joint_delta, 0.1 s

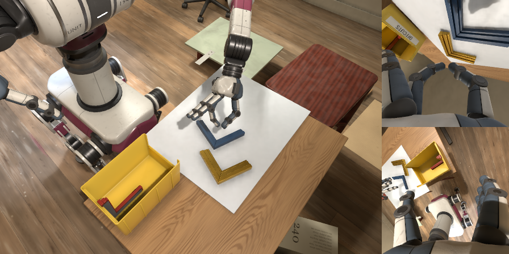R joints 171 94 68 142 108 100 -11, 401 -343 1010, 31 10 -95, -41 -88 -23, 126, tips 0 -75 145, 23 74 147, 0 74 147, -23 74 147. L joints 79 51 104 110 78 42 110, 610 86 776, 29 -66 -70, 62 69 -39, 5, tips 0 15 142, 23 -98 133, 0 -8 143, -23 -100 131. Torso joints 107. Camera 881 -363 1485, -38 43 -82, 76 66 0

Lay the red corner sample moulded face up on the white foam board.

R499500499500499499499500 L533433488495487538495512t500504503i500495495m500490504r500498498
